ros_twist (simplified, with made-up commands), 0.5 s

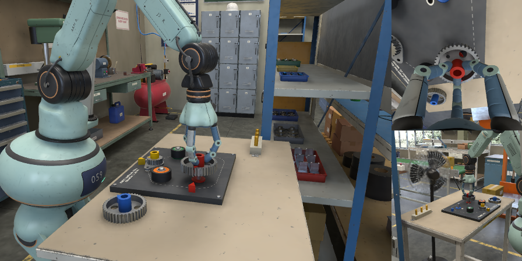R 421 -114 79, 0 1 -100, 74 -67 0, 22, tips 0 -18 146, 18 10 146, -16 10 146. Base. Camera 573 -834 359, -21 94 -27, 98 22 0

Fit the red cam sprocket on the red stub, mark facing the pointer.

twist: {linear: {x: -0.001, y: 0.000, z: -0.054}, angular: {x: 0.00, y: 0.00, z: 0.00}}
gripper: {position: 0.007}
thumb: {thumb_x: 0.000, thumb_y: 0.000, thumb_z: 0.000}
index: {index_x: 0.000, index_y: 0.000, index_z: 0.000}
middle: {middle_x: 0.000, middle_y: 0.000, middle_z: 0.000}
cmd_vel: {linear: {x: 0.000, y: 0.000}, angular: {z: 0.000}}
